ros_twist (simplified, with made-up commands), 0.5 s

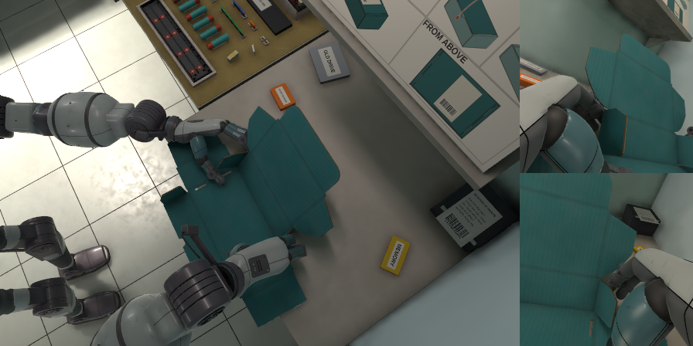R 750 -256 70, 0 27 -96, 99 -13 -3, 100, tips 21 -2 153, 29 120 154, 6 118 155. L 758 -35 20, 30 -87 -38, -94 -20 -28, 74, tips 33 -11 153, 29 -107 155, 6 -105 154. Base. Camera 753 -397 934, 6 33 -94, 94 -34 -6

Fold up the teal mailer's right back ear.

right_twist: {linear: {x: -0.033, y: 0.103, z: -0.005}, angular: {x: -0.02, y: -0.05, z: 0.02}}
right_gripper: {position: 0.099}
right_thumb: {thumb_x: 0.000, thumb_y: 0.000, thumb_z: 0.000}
right_index: {index_x: 0.001, index_y: -0.002, index_z: 0.001}
right_middle: {middle_x: 0.000, middle_y: 0.000, middle_z: 0.000}
left_twist: {linear: {x: 0.000, y: 0.000, z: 0.000}, angular: {x: 0.00, y: 0.00, z: 0.00}}
left_gripper: {position: 0.076}
left_thumb: {thumb_x: 0.000, thumb_y: 0.000, thumb_z: 0.000}
left_index: {index_x: 0.000, index_y: 0.000, index_z: 0.000}
left_middle: {middle_x: 0.000, middle_y: 0.000, middle_z: 0.000}
cmd_vel: {linear: {x: 0.000, y: 0.000}, angular: {z: 0.000}}
